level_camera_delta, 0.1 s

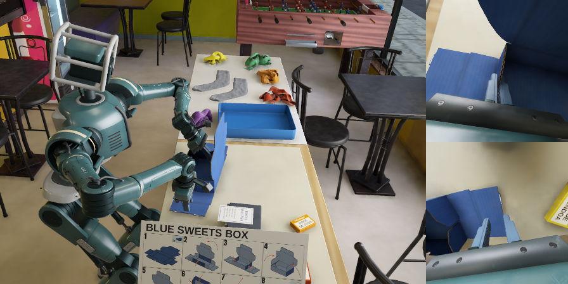R -63 907 1012, 5 98 20, -20 21 -96, 28. L 20 933 1339, 63 77 -14, -21 0 -98, 2. Base. Camera 964, 2 54 84, 100 -3 0

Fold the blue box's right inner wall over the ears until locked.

R498503484500500500472 L506512499497500499498 B500500500
